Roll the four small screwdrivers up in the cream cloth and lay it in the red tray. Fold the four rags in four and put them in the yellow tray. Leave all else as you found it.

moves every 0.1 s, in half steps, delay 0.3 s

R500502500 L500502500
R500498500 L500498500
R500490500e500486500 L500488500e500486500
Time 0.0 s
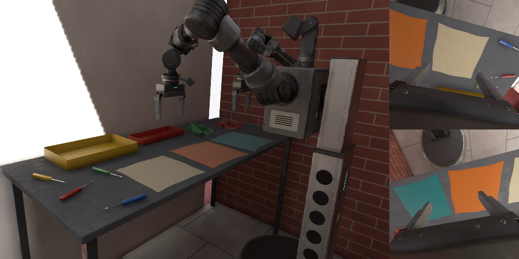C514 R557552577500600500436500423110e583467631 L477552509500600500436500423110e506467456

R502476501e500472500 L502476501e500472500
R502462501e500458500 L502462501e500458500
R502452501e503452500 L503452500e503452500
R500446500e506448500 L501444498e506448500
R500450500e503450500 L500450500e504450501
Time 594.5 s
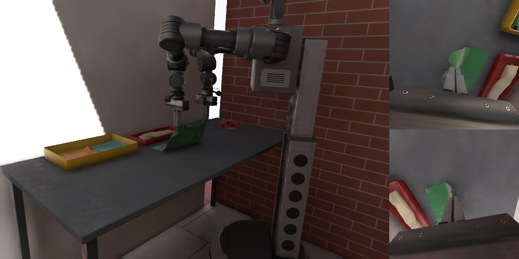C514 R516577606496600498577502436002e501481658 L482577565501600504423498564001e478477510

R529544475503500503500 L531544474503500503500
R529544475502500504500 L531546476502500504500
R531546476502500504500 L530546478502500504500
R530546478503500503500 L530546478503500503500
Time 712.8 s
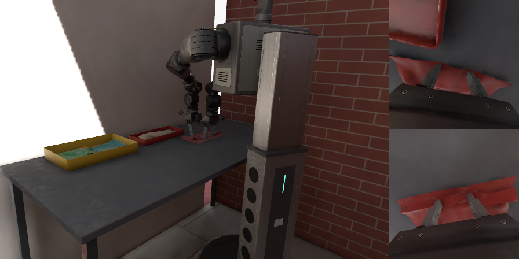C514 R523607637493600505442500418057e577512657 L504608651516598488558500581057e476503611

R499510502500500500494 L500508500500500500494
R499508502
R500510500 L500510500
hold
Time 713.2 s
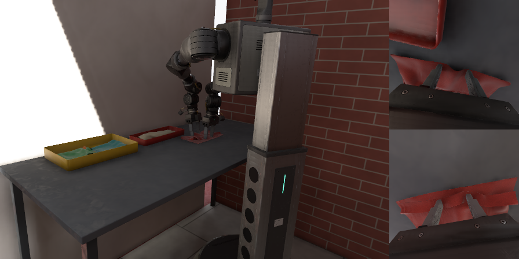C514 R523608637492600505442500418051e577512657 L504608651517598487558500581051e477503611

R500508500500500500493 L500510500500500500493
hold
hold
hold
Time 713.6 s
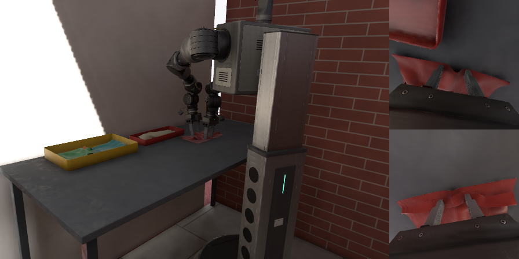C514 R523608637492600505442500418044e577512657 L504608651517598488558500581045e477503611

R500510503500500500494 L500508500500500500494
hold
R500508503500500500493 L500508500500500500493
L500510500
hold
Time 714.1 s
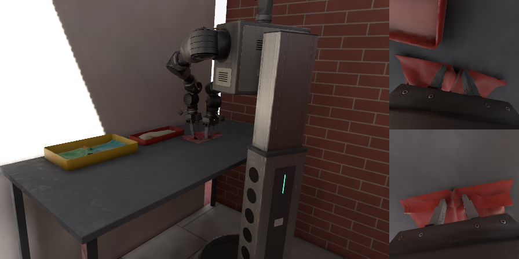C514 R523608637492600505442500418038e577512657 L504608651516598488558500581038e477503611

hold
R502508501500500500493 L502510501500500500494
hold
R500510500500500500494 L500508500500500500493
hold
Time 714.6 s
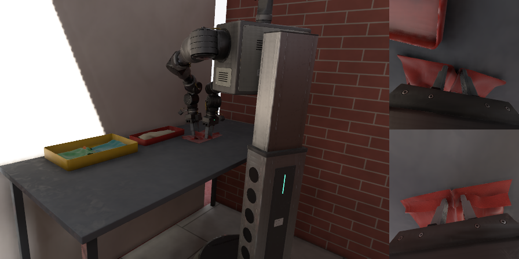C514 R523608637492600505442500418031e577512657 L504608651516598488558500581031e477503611

L500510500
R500508503
R500508503498500499493 L500510500500500497494
hold
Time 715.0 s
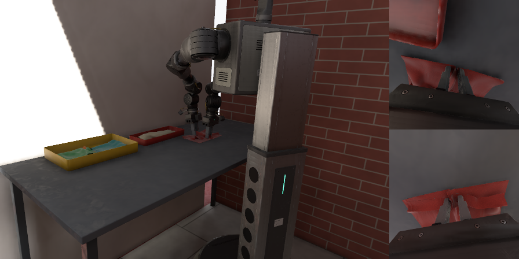C514 R523608637492600505442500418019e577512657 L504608651516598488558501581019e477503611

R502508501500500500494 L502510501500500500494
R502510501500500500494 L502510501500500500494
R502510501
L501508498
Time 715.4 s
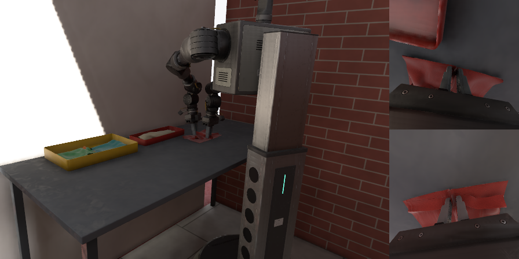C514 R523608637492600505442499418007e577512657 L504608651517598488558500581007e476503611

hold
R502508501 L500510500
hold
hold
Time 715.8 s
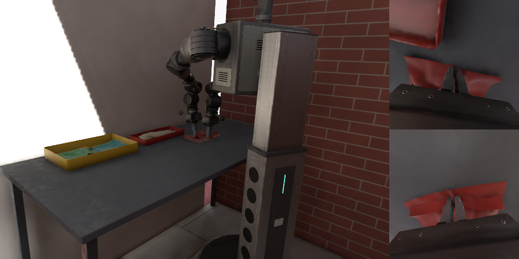C514 R523608637492600505442499418006e577512657 L504608651517598488558500581006e476503611

R500510503
hold
hold
hold
R502508501
hold
R500510503
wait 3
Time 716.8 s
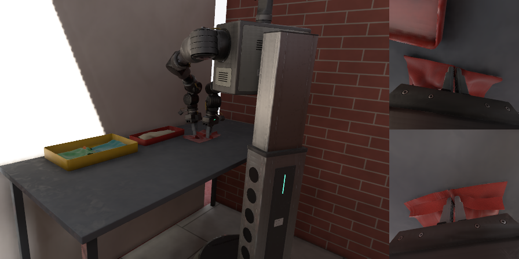C514 R523608637492600505442499418006e577512657 L504608651517598488558500581006e476503611

hold
R500508503
hold
hold
hold
R500510503 L500508500
hold
L500510500
R502508501
hold
R500510503500500500490
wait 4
R502508501
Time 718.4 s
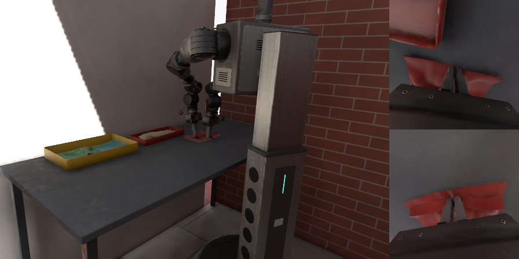C514 R523608637492600505442499418003e577512657 L504608651517598488558500581006e476503611

hold
hold
R500510503
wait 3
R502508501
hold
hold
R499510502
hold
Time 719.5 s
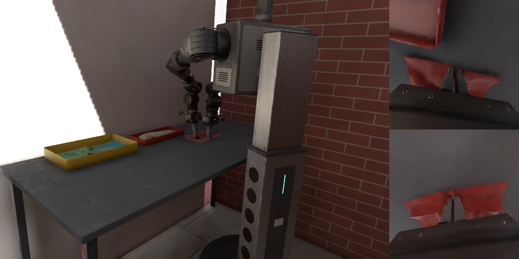C514 R523608637492600505442499418003e578513657 L504608651517598488558500581006e476503611

hold
R502508501
hold
hold
R500510503
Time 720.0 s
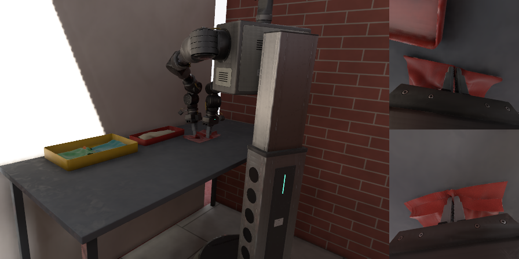C514 R523608637492600505442499418003e577513657 L504608651517598488558500581006e476503611

hold
hold
R500508500
hold
R500510503
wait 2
R500496503 L500496500
R500482503 L500482500
R500460503501502498500 L499460502
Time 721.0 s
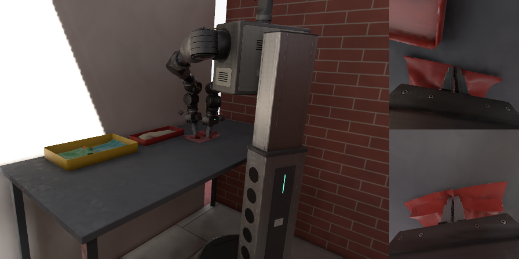C514 R523608637492600504442499418003e578513657 L504608651517598488558500581006e476503611

R500444500 L500444500
R500436497 L501436498500498500500
R501436498500498500500 L501436496
R503438500500494500500e497442513 L501438493498494499500
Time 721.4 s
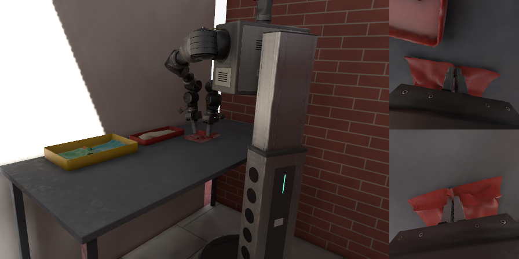C514 R523604638493600505442500419003e578510658 L504604651517598488558500581005e474500611

R503438500500490500500e491426511 L501438490498490499500
R505438497501486498500e497428510 L500438487500486500500
R508438494501484498500e499438507 L502436483500486500500
R509440492500482500500e502430507 L503440481500484500500
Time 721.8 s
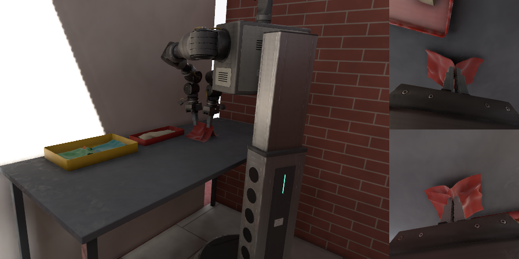C514 R523591638492600505443500418003e578501661 L504591650517598488557500582005e469491610

R509442492500480500500e503426505 L504442477498480499500
R510448488498476499500e506436505 L505448470498476499500
R510454482498472499500e507454504 L504454461498472499500
R510466477500468500500 L506466453500470500500
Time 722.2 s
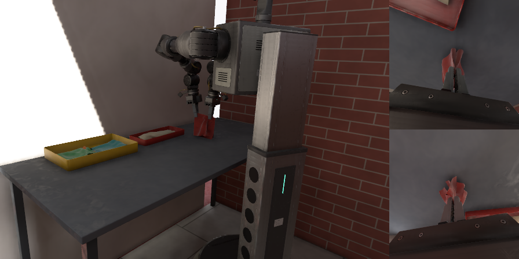C514 R524578637492600505452501412003e577487663 L504578647518598490548500588005e462482607

R508478472500468500500 L508478448500468500500
R508486470500468500500 L509486447500468500500
R508490470500466500500 L510490445498466499500
R508494470500466500500 L510494443498466499500
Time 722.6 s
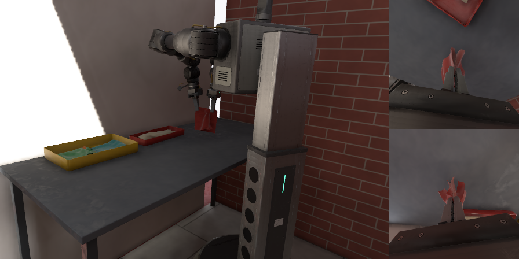C514 R526568633491600503469500405003e578477663 L505568640520598494530500595005e453477602

R508496470500468500500 L509498444498466499500
R509498468500468500500 L509500444498468499500e479498479
R509500468498466499500 L509500444497468500500e480496483
R508498470498466499500 L510498443499468502500
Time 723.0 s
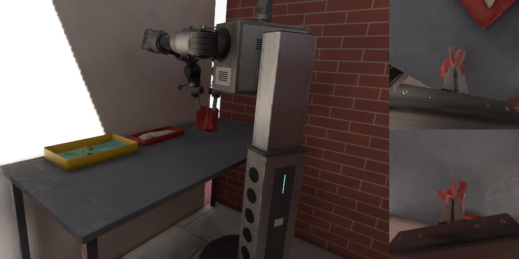C514 R528565627491600501492501400003e577475662 L507565629521598499507500600005e445478596

R508498470500466500500 L510498443500468500500
R509498468500466500500 L510498443500466500500
R508500470500468500500 L507498446498468499500
R505500478500476500500 L506500460498476499500
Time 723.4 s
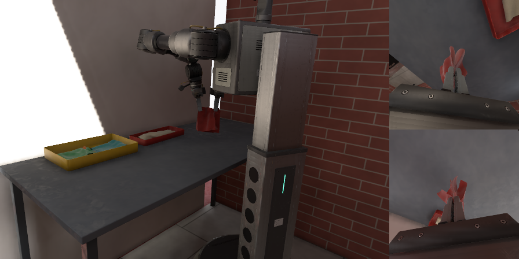C514 R530564620491600498518500402003e575474661 L509564616520598504482500598005e440479592

R506500487500486500500 L504502474498486499500
R504500495500494500500 L502502489499494502500
R501502498
Re498492499
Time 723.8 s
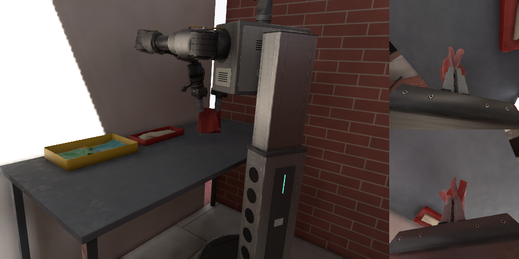C514 R531564615491600497536500407003e574474660 L510563607520598508464500593005e439479590

hold
hold
hold
hold
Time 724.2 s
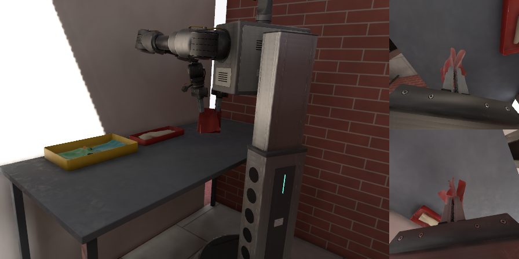C514 R531564614491600497538500407003e573473660 L510563606519598508461500592005e440479591

hold
hold
hold
hold
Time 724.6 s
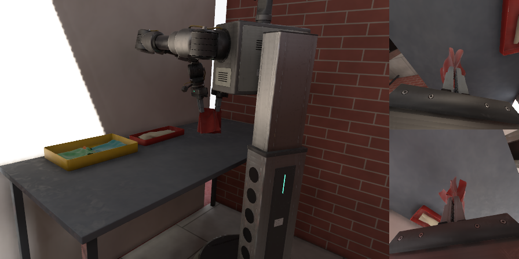C514 R531563614491600497538500407003e573473660 L510564606519598508462500592005e440479591

hold
hold
hold
hold
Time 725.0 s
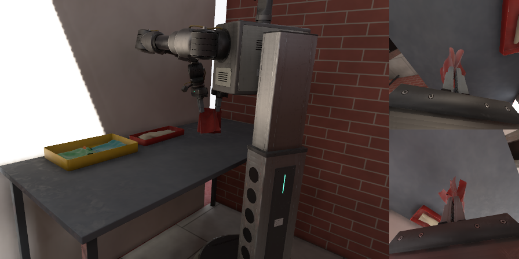C514 R531563614491600497538500407003e573473660 L510564606519598508462500592005e440479591

hold
hold
hold
hold
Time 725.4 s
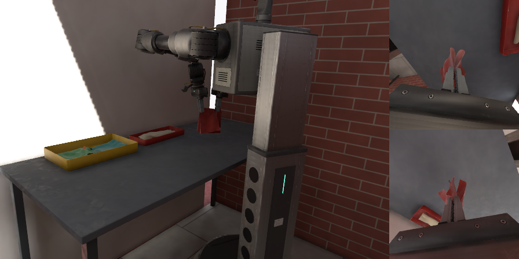C514 R531564614491600497538500407003e573473660 L510564606519598508462500592005e440479591

hold
hold
hold
hold
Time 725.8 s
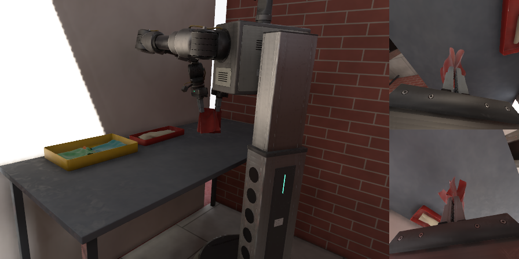C514 R531564614491600497538500407003e573473660 L510564606519598508462500592005e440479591

hold
hold
B500500503
B499500508
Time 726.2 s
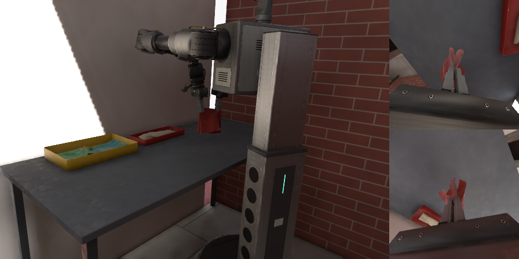C514 R531564614491600497538500407003e573473660 L510564606519598508462500592005e440479591

B499500514
B499500520
B499500526
L498502499 B498500531
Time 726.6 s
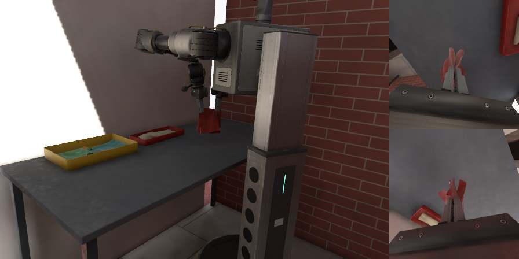C514 R531564614491600497539500408003e572473660 L510564605519598508461500592005e439479590

R500502500500498500500 L498502499 B497500537
B497500542
B497500548
R498502499 B496500552
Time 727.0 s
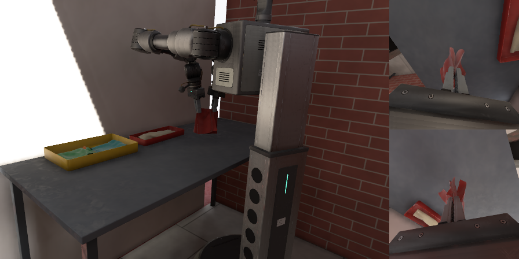C514 R525564611492600496545500411003e564473659 L505564600519598509455500589005e436479580

R498502499 B496500556
B496500562
B496500566
L498502499 B495500570
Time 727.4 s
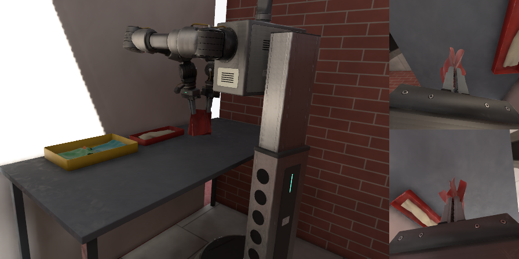C514 R517564603492600495557500418003e549473655 L498564589517598512443500582005e432479560

B494500573
L500502497500498500500 B494500576
B494500581
B495500583
